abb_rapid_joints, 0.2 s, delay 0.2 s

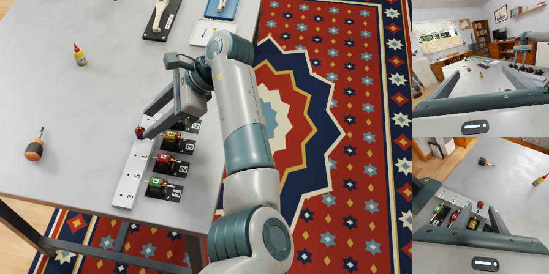R joints 64 21 -42 53 -91 96 -80, 739 -132 873, -15 65 -75, 97 23 0, 50. L joints 8 39 15 128 -106 50 -19, 611 313 1058, 82 -57 -7, -57 -82 -8, 128. Torso joints 661. Camera 268 -357 1585, 53 11 -84, 16 -99 -3
T_ROB_R: MoveAbsJ [64.3,21.3,-42.4,53.3,-90.5,96.3,-79.7], vmax, fine, tool0;
T_ROB_R: g_MoveTo 49.9;
T_ROB_L: MoveAbsJ [8.1,39.2,14.6,127.7,-106.4,50.5,-19.4], vmax, fine, tool0;
T_ROB_L: g_MoveTo 128.0;
Set_torso [660.9];

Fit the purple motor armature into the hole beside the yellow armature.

T_ROB_R: MoveAbsJ [70.3,23.4,-41.9,50.3,-88.2,101.7,-79.9], vmax, fine, tool0;
